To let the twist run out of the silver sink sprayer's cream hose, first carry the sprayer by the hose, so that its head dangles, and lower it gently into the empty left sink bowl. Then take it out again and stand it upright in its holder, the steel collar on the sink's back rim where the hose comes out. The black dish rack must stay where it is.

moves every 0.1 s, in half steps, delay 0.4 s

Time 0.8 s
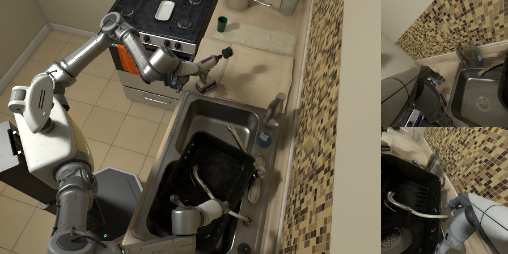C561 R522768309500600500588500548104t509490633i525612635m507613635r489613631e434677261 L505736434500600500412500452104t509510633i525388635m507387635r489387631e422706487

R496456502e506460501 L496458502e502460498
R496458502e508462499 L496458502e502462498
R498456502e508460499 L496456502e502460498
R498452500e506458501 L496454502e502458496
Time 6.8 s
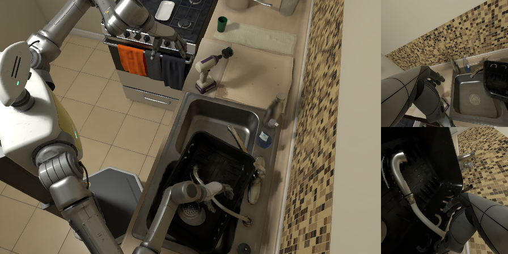C561 R536797325538585463569500572071t512508634i525597635m506593635r489593631e456739251 L479701443501599488402499480104t509510633i525388635m506387635r489387631e398677511

R505512495t500507500i500497500m500497500 L409498556488526501500
Rt501518497i500491499m500494499 L409498556488526501500
Rt502527495i499485498m500492498 L411500554488526499500
Rt499496500i500501500m500502500 L413500552488526499500
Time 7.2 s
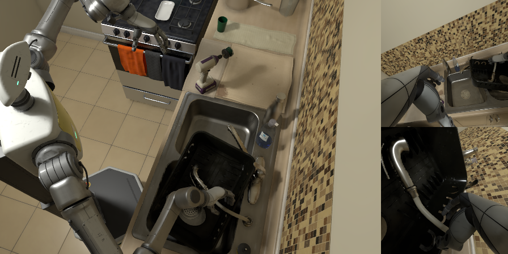C561 R539803322538585463569500572051t513517634i525585635m506584635r489585631e454742251 L460702453499598480400499500104t509510633i525388635m506387635r489387631e372681521

L417500551490524501500
Rt497482503 L426498546492520501500
Rt499493501 L444498534494516501500
Rr500502501 L461496522496512502500
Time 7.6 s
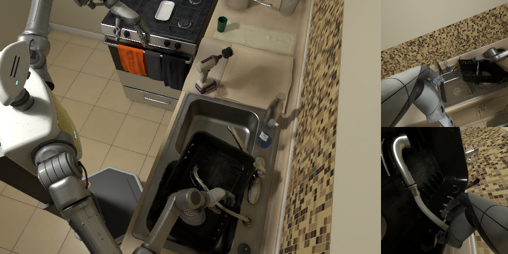C561 R540805322539585464569500572029t516532632i524576634m506578634r489582631e454743251 L441702464496596473402501519104t509510633i525388635m506387635r489387631e344682524

R500502498 L478498512
L492498503498502502500
hold
Rr500503501 L500498498
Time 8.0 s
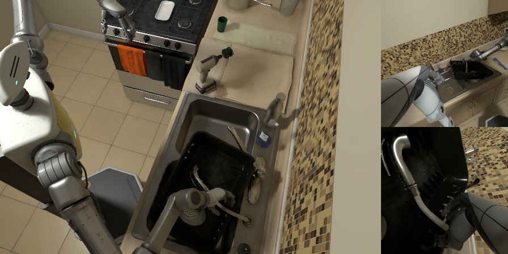C561 R540805322539585463569500572047t513519634i525582635m506583635r489582631e454743251 L426702473492594468406503533104t509510633i525388635m506387635r489387631e324678519

Rt500502500i500499500m500499500r500500501
Rt501505500i500496500m500495500r500496501
Rt501505500
Rt501505500i500496500m500495500r500495500
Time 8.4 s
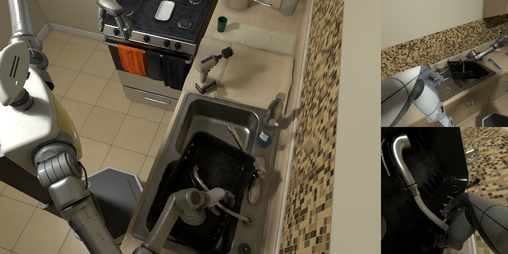C561 R540805322539585463569500572048t513519634i525582635m506583635r489582631e454744252 L423702474491594466407504536104t509510633i525388635m506387635r489387631e321677518

Rt501504500i500496500m500495500r500494500
Rt501504500i500496500m500495500r500494500
Rt501504500i500496500m500495500r500495500
Rt501504500i500496500m500495500r500494500
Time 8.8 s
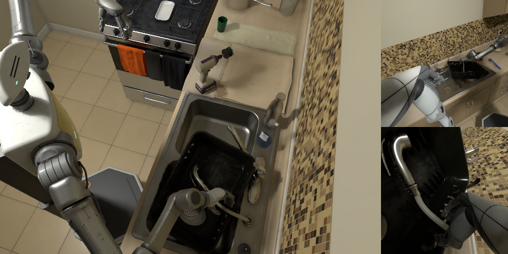C561 R540805322538585463569500572041t514522634i525579635m506579635r489578632e454744252 L423702474491594466407503536104t509510633i525388635m506387635r489387631e322677518

Rt501504500i500496500m500495500r500494500
Rt501504500i500496500m500495500r500495500
Rt501504500i500496500m500495500r500494500
Rt501504500i500496500m500495500r500494499
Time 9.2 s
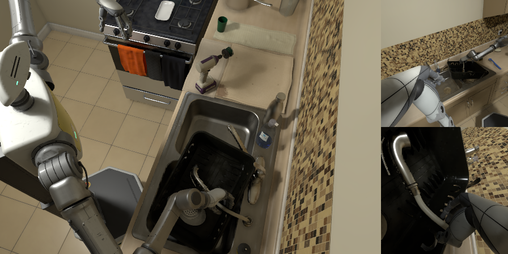C561 R540805322538585463569500572031t515527634i525575635m506573635r489572632e454743251 L423702474491594467407503536104t509510633i525388635m506387635r489387631e322677518

Rt501504500i500496500m500495500r500493499
Rt501504500i500496500m500495500r500493499
Rt501505500i500496500m500495500r500493499
Rt501506500i500496501m500494500r500492499
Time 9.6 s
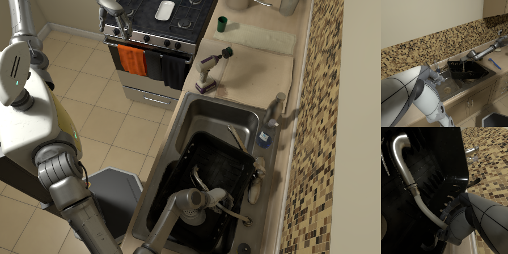C561 R540805322538585463569500572021t515532634i525570635m506567635r489566632e454743252 L423702474490594467407503536104t509510633i525388635m506387635r489387631e322677518

Rt500502499i500496500m500493499r500492499
Ri500494500m500498499r500491498
Ri500493499r500495498
Ri500494500
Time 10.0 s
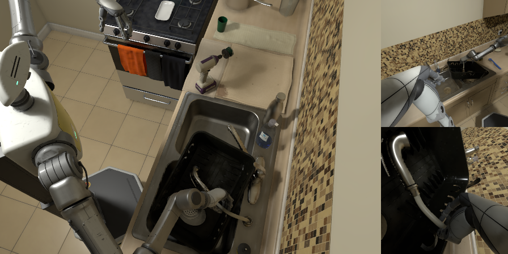C561 R540805322538585463569500572015t516533635i525565635m506563636r489562633e454743252 L423702474490594467407503536104t509510633i525388635m506387635r489387631e322677518

Ri500494499
Rt502513497i499496498m500497499r501495498
Rt503528492i498490495m500493497r501493497
Rt505540485i496483492m500489495r501492496
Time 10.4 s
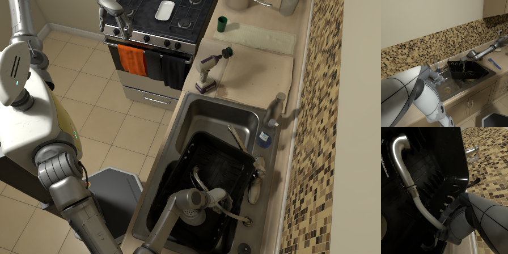C561 R540805322538585463569500572015t515529635i525560636m506560636r488559633e454743251 L423702474490594467407503536104t509510633i525388635m506387635r489387631e322677518

Rt505543482i496480490r500491496
Rt505542482i496479490
Rt505541482i498478490m498489495r500492496
Rt505541482m498488494
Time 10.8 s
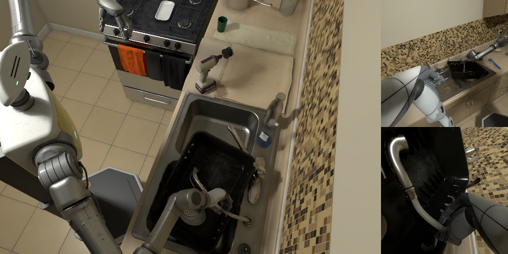C561 R540805322538585463569500572013t515529635i525558635m507559635r489559633e454743251 L423702474490594467407503536104t509510633i525388635m506387635r489387631e322677518

Rt505542482
Rt505542482i496478490m500487494
Rt506542482
Rt506542482m499487494
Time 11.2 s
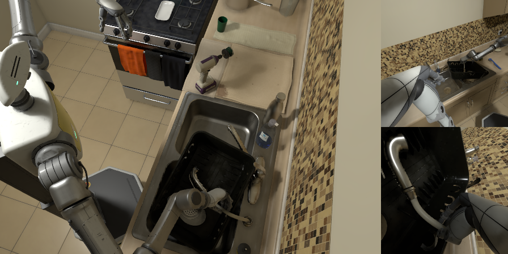C561 R540805322538585463569500572011t515531635i525558636m507559635r489558633e454743251 L423702474490594467407503536104t509510633i525388635m506387635r489387631e322677518

R498498498t506543481i496477489
Rt506543481
Rt506543482m499487494
Rt506544481i496477489r500493497
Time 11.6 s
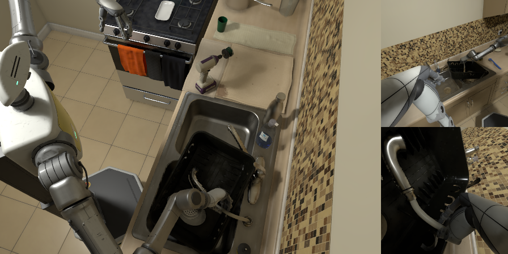C561 R540805322538585463569500572011t515531635i525557636m508559636r489558632e454743251 L423702474490594467407503536104t509510633i525388635m506387635r489387631e322677518

Rt506544481
Rt506544481
Rt506544481
Rt506544481
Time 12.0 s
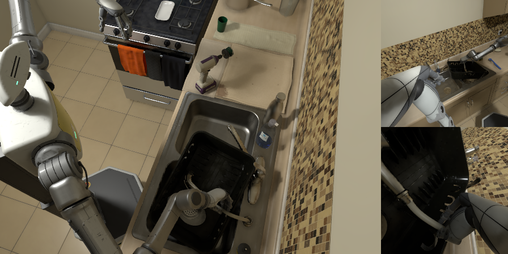C561 R540805322538585463569500572011t515531635i524557636m506558636r489558632e454743251 L423702474490594467407503536104t509510633i525388635m506387635r489387631e322677518

R498484500t506544481
R498464500t506544481
R498438498t506544481m499486493
R496414500t506544481e518434484
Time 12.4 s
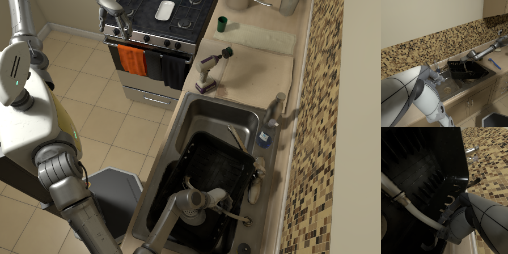C561 R540805322538585463569500572011t515531635i525556636m506558636r489558632e454743251 L423702474491594467407503536104t509510633i525388635m506387635r489387631e322677518

R496396500t506544481
R498388500t506544481r500495498
R498386502t506544481
R498384500t506544481
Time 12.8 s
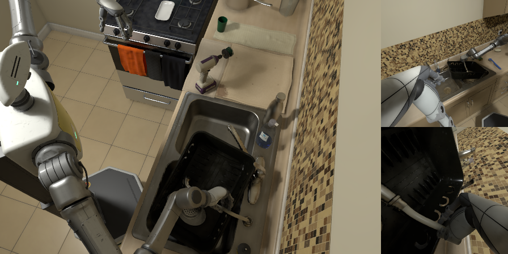C561 R540796321538585464569500572011t515531635i525556636m506559636r489556632e455739250 L423702474490594467407503536104t509510633i525388635m506387635r489387631e322677518

R496384504t506544481
R493384511500504500500t506544481
R487388525500508500500t506544481r501496498
R483394540498510500500t506544481
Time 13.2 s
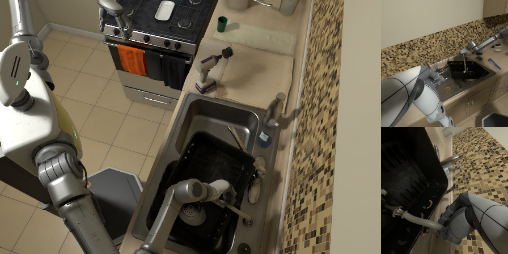C561 R540774322538585464569500572011t515531635i525557636m506559636r488554631e458721247 L423702474490594467407503536104t509510633i525388635m506387635r489387631e322677518

R479404556498514500500t506544481
R476416570498518500500t506544481
R472428583498520500500t506544481
R467438593496522500500t506544481
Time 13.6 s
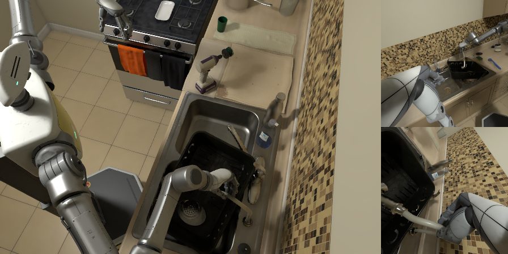C561 R539751325537585462572500570011t515531635i525556636m506559637r489553631e461705247 L423702474490594467407503536104t509510633i525388635m506387635r489387631e322677518

R464446598496524500500t506544481e602526629
R462450602496524498500t506544481i495477490e591490632
R462450602496524498500t506544481e577446630 Le502498500
R464452600496524498500t506545480i495477489m500484492e558396620
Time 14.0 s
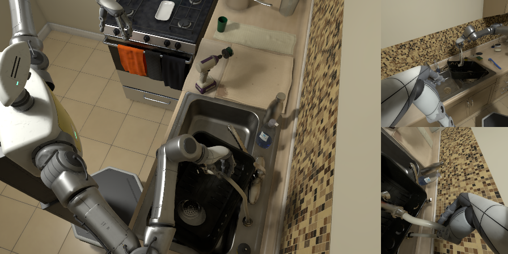C561 R534735340532584457580500560011t515531635i525556636m506559637r489551629e475709259 L424702474490594467407503536104t509510633i525388635m506387635r489387631e322677518

R468454601496522500500t506546480i495477489e541362614
R474456602496522500500t506547480e524356620
R480458604496522498500t506547480m495484492e511372630
R487464609494522497500t507547480e500392637
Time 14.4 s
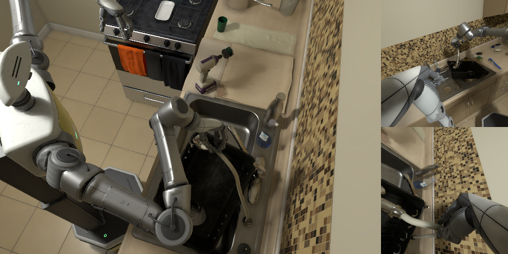C561 R528726358526583451588500548011t515530636i524555636m506559637r489550629e493707285 L424702474490594467407503536104t509510633i525388635m506387635r489387631e321677518

R495470612494520497500t507548480i494477489m495483492e491416644
R500476615492518497500t507547480e481434647
R507486614490516497500t507548479e468442649
R513496612490514497500t507549479m495482492e456450652
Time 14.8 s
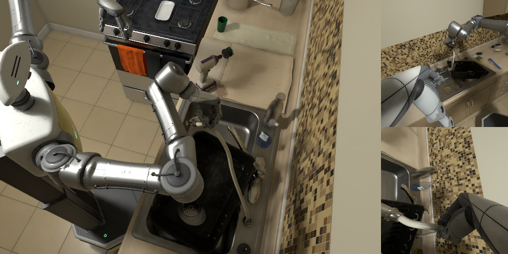C561 R522718381517580443595501530010t515530636i525554636m510559637r489550629e499679310 L423702474490594467407503536104t509510633i525388635m506387635r489387631e321676518

R516512607490514497500t507549479m495482491e448466649
R516536599492512497500t507549479e444490646
R515564578494508497500t507549479e449512627
R514588552496504498500t507549479e467536595
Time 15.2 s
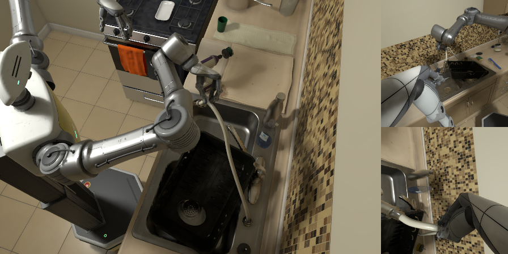C561 R523715401510576436598501517010t515530636i525554636m510559638r489550629e495663340 L423702475490594467407503536104t509510633i525388635m506387635r489387631e321677518

R511602525t507549479e491554559
R507610505t507549479i494477489e510566531
R505614493502498500500t507549478e518574516
R503616490t507549479e516578518
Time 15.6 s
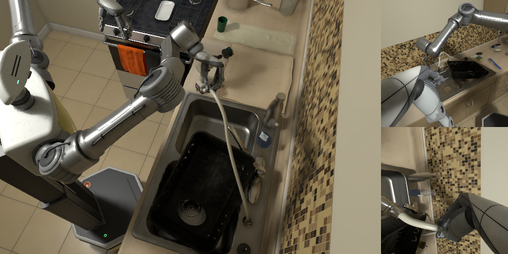C561 R527724423504570429600500506010t515530636i525554636m510558638r489550629e483659369 L423702475490594467407503536104t509510633i525388635m506387635r489387631e321677518

R503616492t507549479e512580518
R501614494t507549479e508578517
R503612492t507549479e506582517
R503610492t507549479
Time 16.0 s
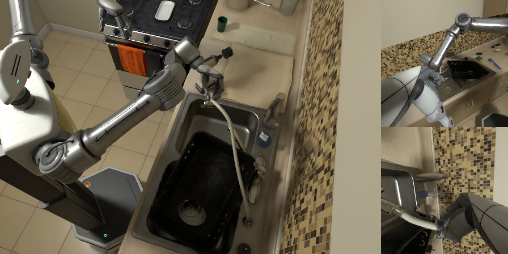C561 R528747424504570428600500506010t515530636i525554636m510558637r489550629e483671378 L423702475491594467407503536104t509510633i525388635m506387635r489387631e321676518

R503608490t507549479
R503602492t507549479
R501586492t507549479r500501501 L498498496
R501564494t507549479
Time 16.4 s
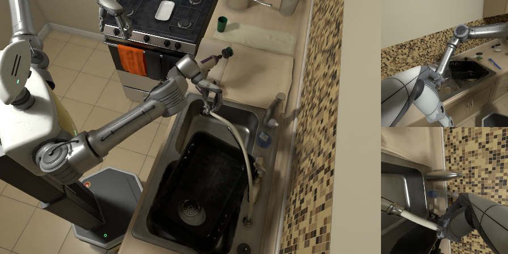C561 R529771424504569428600500506010t515530637i525554636m510557637r489550629e485686381 L423702475491594466407503536104t509510633i525388635m506387635r489387631e321676518

R498538496t507550479
R498516496t507550478
Rt507550478
Rt507550478
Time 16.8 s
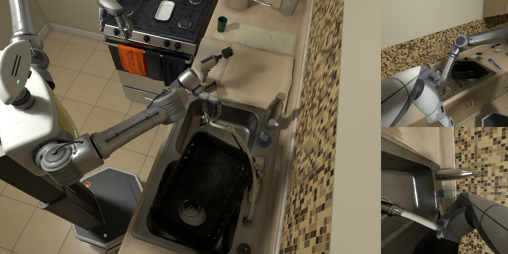C561 R530790423504569428600500506010t515530637i525554636m510557637r489549628e485703384 L423702475491594467407503536104t509510633i525388635m506387635r489387631e321676518

R498498496504500500500t507550478
Rt507550478
Rt507550478
Rt507550478
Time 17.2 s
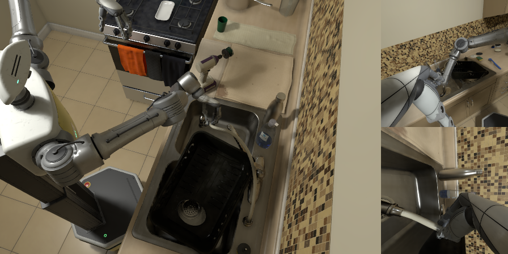C561 R530794423505570428600500506010t515530637i525554636m510557637r489549628e484707384 L423702475491594466407503536104t509510633i525388635m506387635r489387631e321676518

Rt507550478
R500502496t507550478
R500512496t507550478
R500520496t507550478
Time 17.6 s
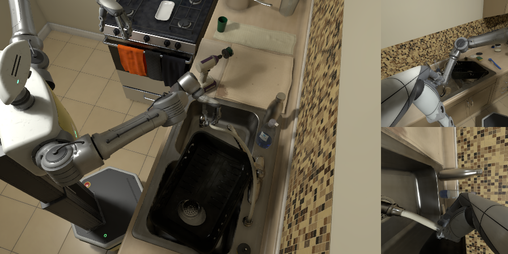C561 R530794423505570429600499506010t515530637i525554636m510557637r489549628e484707384 L423702475491594466407503536104t509510633i525388635m506387635r489387631e321676518

R498522496t507550478
R500520496t507550478
R500520496t507550478
R500520496t507550478
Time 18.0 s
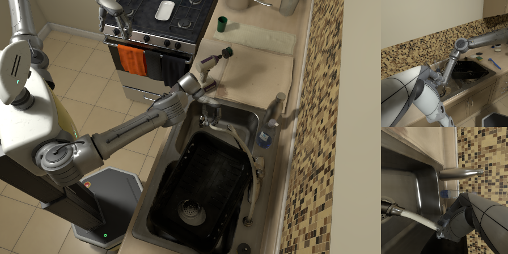C561 R531796423505570429600500506010t515530637i525554636m510557637r489549628e484708384 L423702475491594466407503536104t509510633i525388635m506387635r489387631e321676518

R498520496t507550478
R498520498t507550478
R500522498t507550478
R500522498t507550478e492536501
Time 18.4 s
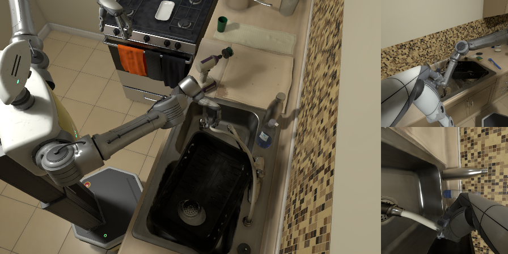C561 R531801423504570429600500506010t515530637i525555636m510557637r489549628e483713384 L423702475491594466407503536104t509510633i525388635m506387635r489387631e321676518

R500520496t507550478e494538497
R499520494t507550478
R498520496t507550478
R498522498t507550478
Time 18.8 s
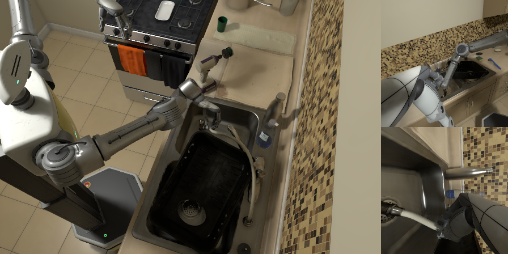C561 R531806423505570429600500506010t515530637i525555636m510557637r489549628e482718385 L423702475491594466407503536104t509510633i525388635m506387635r489387631e321676518

R498520498t507550478
R498512498t507550478
R498506498t507550478
Rt507550478
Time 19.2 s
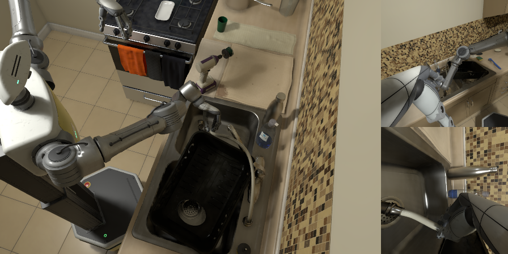C561 R532810422504570429600500506010t515530637i525554636m510557637r489549628e481723385 L423702475491594467407503536104t509510633i525388635m506387635r489387631e321676518

Rt507550478
R498498496t507550478
Rt507550478
Rt507550478
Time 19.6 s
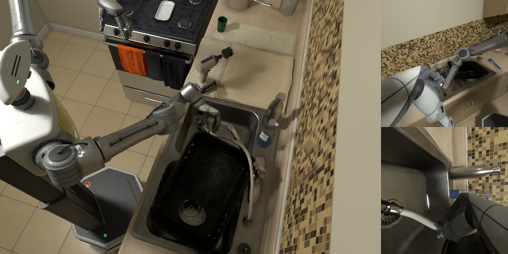C561 R532813422505570429600500506010t515530637i525554636m510557637r489549628e479726385 L423702475491594466407503536104t509510633i525388635m506387635r489387631e321676518

Rt507550478
Rt507550478
R498498500500500500500t506545481i495481491m496487493r500504502
Rt503525491i499500499m497500497r500511502
R496498498t499500498i501518500m499517500r500522503
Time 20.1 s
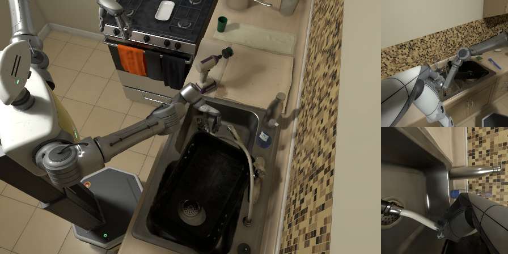C561 R532813422505570429600499506010t515530637i525554636m510557637r489549628e480726385 L423702475491594466407503536104t509510633i525388635m506387635r489387631e321676518

Rt499490498i500523499m499518499r500526503
Rt498484498i499520498m498515497r500525503
Rt498488499i499512499m498511498r500513501
Rt499496500m499506500r500507500
Rm500502501
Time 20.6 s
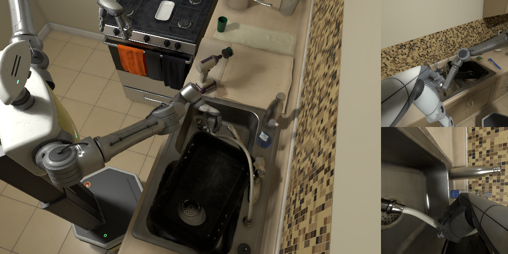C561 R532813422505570428600499506013t516535635i526563637m508564637r489555628e479727385 L423702475491594466407503536104t509510633i525388635m506387635r489387631e321676518

Ri500499500
hold
hold
hold
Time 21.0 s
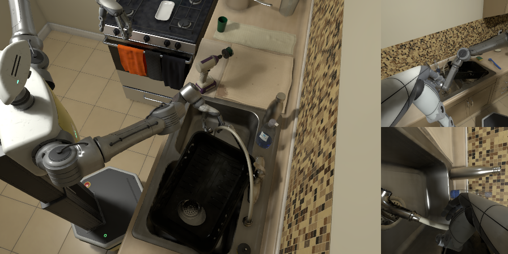C561 R532813422505570429600499506044t514520634i525581635m506581635r489580631e479727385 L423702475491594466407503536104t509510633i525388635m506387635r489387631e321676518

hold
R499496494
hold
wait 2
R498498496496498502500
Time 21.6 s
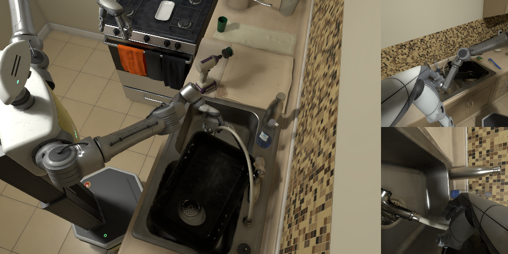C561 R532813422505570429600499506044t514520634i525580635m506581636r489581631e479727385 L423702475491594466407503536104t509510633i525388635m506387635r489387631e321676518

R498496496490494503500
R501496494481490504500
R501494494477488503500
R501494492475488503500
R501494490473486503500e472540513
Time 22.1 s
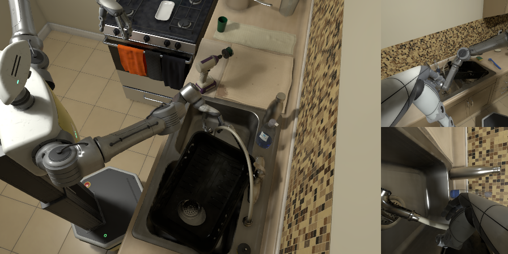C561 R532813422505570429600500506044t514520634i525580635m506581636r489581631e480726385 L423702475491594466407503536104t509510633i525388635m506387635r489387631e321676518

R501494488473486503500
R501494490473486503500
R501494490473486505500
R499494490473488505500e469540506
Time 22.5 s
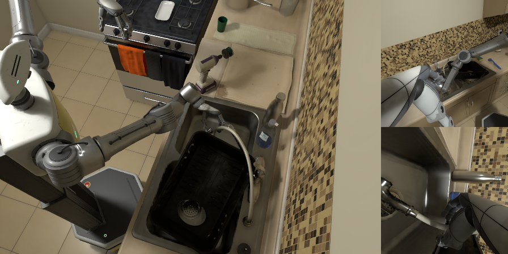C561 R533812421509558419599504514044t514520634i525580635m506581636r489581631e476730388 L423702475491594466407503536104t509510633i525388635m506387635r489387631e321676518

R499492488475488503500e477540503
R499496488475488503500e476536501
R499494490480490502500e478530501
R499496490486492500500e482526500
